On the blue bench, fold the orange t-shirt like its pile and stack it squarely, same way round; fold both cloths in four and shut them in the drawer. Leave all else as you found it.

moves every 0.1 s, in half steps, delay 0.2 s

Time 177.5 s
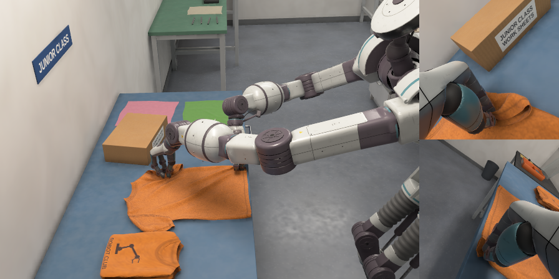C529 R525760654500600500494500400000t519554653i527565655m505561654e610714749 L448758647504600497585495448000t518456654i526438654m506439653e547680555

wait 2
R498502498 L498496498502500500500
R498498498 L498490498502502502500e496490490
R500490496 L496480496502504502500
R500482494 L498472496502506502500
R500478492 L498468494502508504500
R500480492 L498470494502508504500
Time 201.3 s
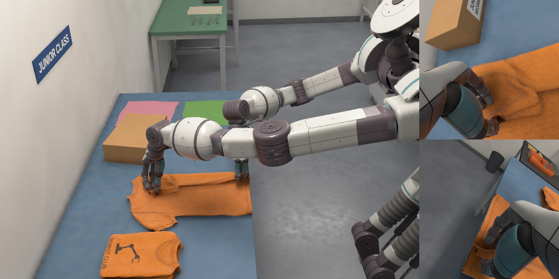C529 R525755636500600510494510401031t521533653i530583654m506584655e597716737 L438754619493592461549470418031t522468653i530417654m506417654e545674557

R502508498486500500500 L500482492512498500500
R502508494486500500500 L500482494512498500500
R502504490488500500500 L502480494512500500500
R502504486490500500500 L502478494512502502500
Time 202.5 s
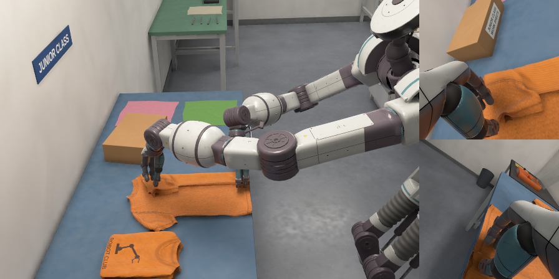C529 R526757626500600492494492400031t521533653i530583654m506584655e601723734 L439743616491598482546488412031t522468653i530417654m506417654e546674539

R498500484 L500496494
R500500488 L502498496502500500500
hold
R500500498
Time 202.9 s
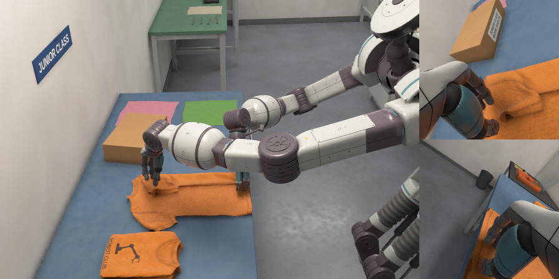C529 R525757621500600491494491401031t521533653i530583654m506584655e599724731 L440741614492599486545491411031t522468653i530417654m506417654e547674536

hold
hold
R500492498t500496500i500504500m500503500 L502498486502504500500t500503500i500496500m500496500
R500484494502500500500t500493500i500508500m500507500 L504496468504506500500t500507500i500493500m500493500
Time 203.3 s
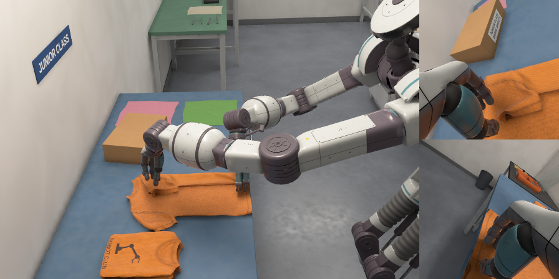C529 R525757620500600491494491401031t521533653i530583654m506584655e599724731 L440741614491599486545491411031t522468653i530417654m506417654e547674536

R500474488t500492500i500508500m500508500 L508494446508508498500t500507500i500492500m500493500e512504454
R500470480504500500500 L510496434510512496500i500495500e516508450
R498470472506500500500m500502500 L510496428512512496500e518512448
R498474466 L512500430512514496500e518516452
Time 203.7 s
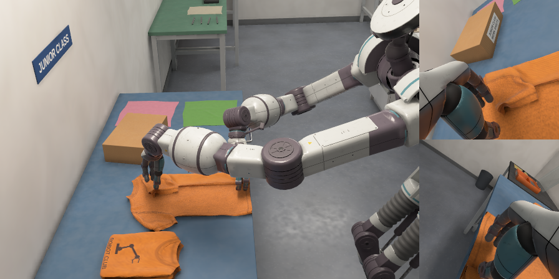C529 R525753619500600492494492401045t521526653i530591654m506591655e597723730 L441740607491599490540494409044t521474653i530410655m506410655e548675531

R498480462504500500500e468490474 L510498428512514496500e518516458
R498488458504500500500 L512502428512514496500e516516464
R498494448504500500500 L510504430510512496500
R498500440506500500500 L510510432506512494500
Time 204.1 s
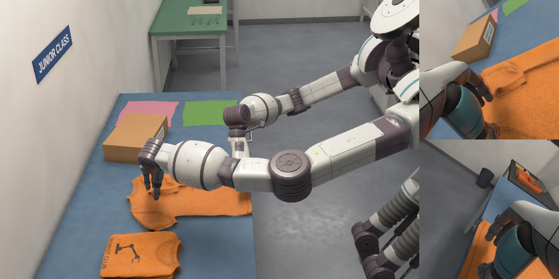C529 R525748611500600496494496400047t521524653i530592654m506592655e591722726 L443740592493600499531502405046t521475653i530409655m506409655e552678520

R498502432506500500500 L510516440502510494500
R498504432 L508518448502508496500
R500504438504500500500 L508518458502508496500
R502504446 L506516464500506496500
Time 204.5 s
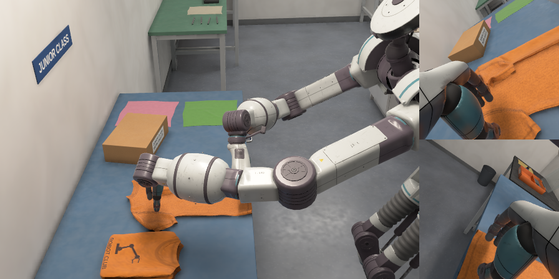C529 R524749597500600500494500400047t521524653i530592654m506592655e582722713 L446743577496600504522505403046t521475653i530409655m506409655e555681514

R500504458 L504512478500504496500
R500504472 L504510484500502498500
R500502486500500502500
hold
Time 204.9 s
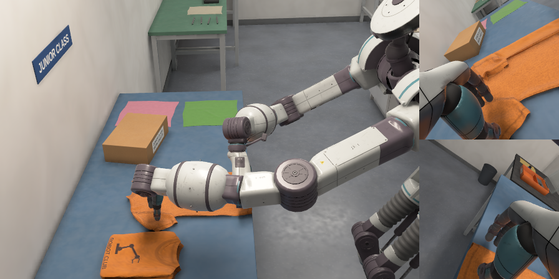C529 R524750588501600501494501400047t521524653i530592654m506592655e579723705 L447745572499600506519506402046t521475653i530409655m506409655e555682515

L500500500
hold
hold
hold
R500504496t500503500i500497500m500496500 L496506500500502500500
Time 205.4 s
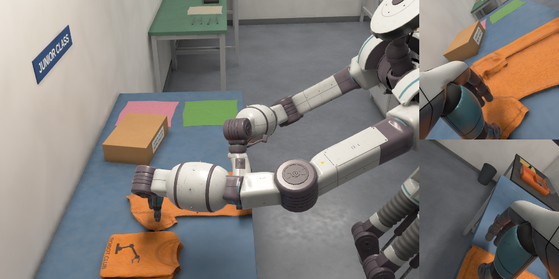C529 R524750587500600501494501400047t521524653i530592654m506592655e579723705 L447745571499600505519505402046t521475653i530409655m506409655e555682514

R500510492t500504500i500498500m500499500 L494514500498506500500
R498518488t501512498i500493499m500496499 L490524502498508500500
R498524488t500501500i500499500m500499500 L488530504498508500500
R500528492t500505499i500497499m500497499 L492534502498506498500
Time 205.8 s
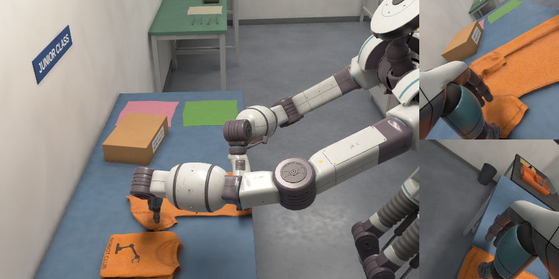C529 R524752585500600501494501400040t522529653i530589654m506590654e579724703 L446748571499600505515505401046t521475653i530409655m506409655e554683519

R500530496t499496501i500502501m500500501 L496534502498506500500
R500528498500500500500 L498532500
R500524498i500501501 L500528498498500500500
R500518500t500498500 L500520498
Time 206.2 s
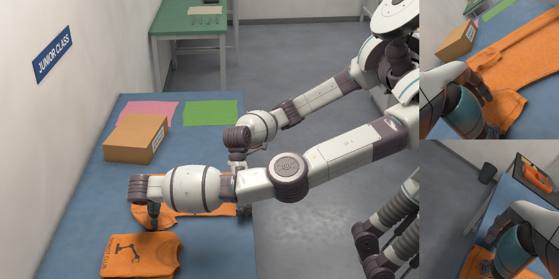C529 R524758584500600501494501400038t521530653i530588655m506588655e580726702 L444755572499600504511504401046t521475653i530409655m506409655e552684527

R500514500 L500514498
hold
L500504500
Rm500500499 Lt500501500
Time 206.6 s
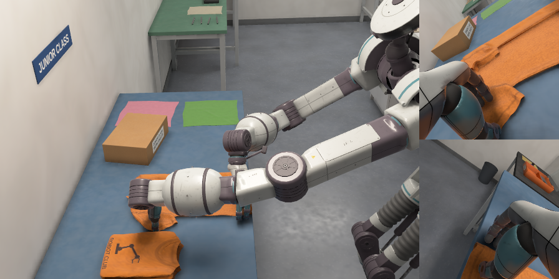C529 R524760584500600501494501400040t521528653i530588655m506588655e581727702 L445758571500600504512504401046t521475653i530409655m506409655e552685529

Ri500501500
Rt500501501i500498500m500497500 Lt500497500i500501500m500502500
R500508504t500504500i500495500m500496500 L498506502t500495500i500505500m500505500
R500510506m500496500 L498506504
R500510508t500505500i500494500m500495500 L498508508t500495500i500505500m500505500
R500510508t501505500i500494500m500495500 L498508510t500495500i500505500m500505500
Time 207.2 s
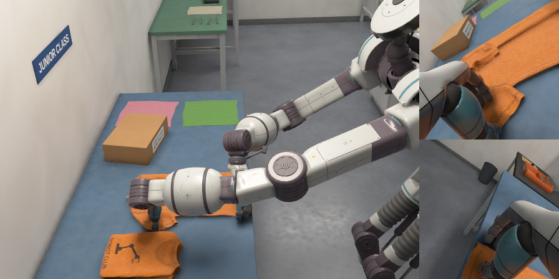C529 R524760584500600501494501400036t521529653i530586655m506585654e581727702 L445758571499600503512503401042t521474653i530411655m506412655e551685529

R500510508i500494500m500495500 L498508510i500505500m500505500
R500510508t501504500i500493500m500495500 L498508508t500495500i500505500m500505500
R498510508t500504500i500493499m500495500 L498508508t500494500i500505500m500505500
R498510510t500504500i500492499m500495500 L498508510t500494500i500505500m500505500
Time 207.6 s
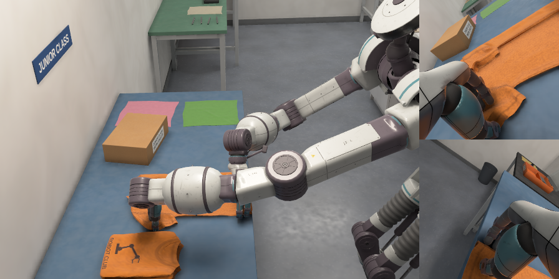C529 R524760585500600501494501400027t521534653i530582655m506580654e581727703 L444758572499600503512503401034t521471654i530417655m506417655e551685530

R498510510t500504500i500493499m500495500 L498508510t500493500i500505500m500505500
R498510508t500504500i500495500m500495500 L498508508t500493500i500505500m500505500
R498508508t500503500i500496500m500495500 L498508508t500492499i500505500m500505500
R498508508t500503500i500495500m500495500 L498508508t500492499i500505500m500505500e498496506
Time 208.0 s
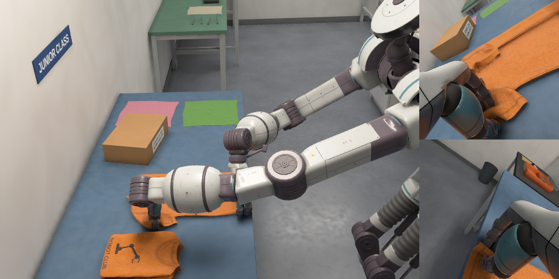C529 R524760586500600501494501400014t521539653i530574654m506574654e582727704 L444758574499600503512503401025t521468654i530423655m506423655e551685531

R498510508t500503500i500495500m500495500 L498508508t500492499i500505500m500505500e498496506
R498508508t500503500i500495500m500495500 L498508508i500505500m500505500e496500504
R500508508t500503501i500494500m500495500 L498508508t500495500i500505500m500505500
R500510508t500503501i500494500m500494500 L498508506t500495500i500505500m500505500
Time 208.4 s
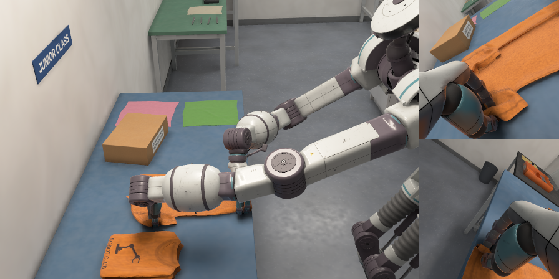C529 R524760588500600501494501400005t522544653i530569655m506568655e582727705 L444758575499600503512503401011t521460653i530429655m506429655e551684532

Rt500505500i500493499 L498508504t500494500i500505500m500505500
Rt500507499 Lt500493500i500506500m500506500
R498510504t500508498i500492498m500496498 Lt500492499i500506499
Rt501518494i499486495m501492496 Lt501491498m500503499
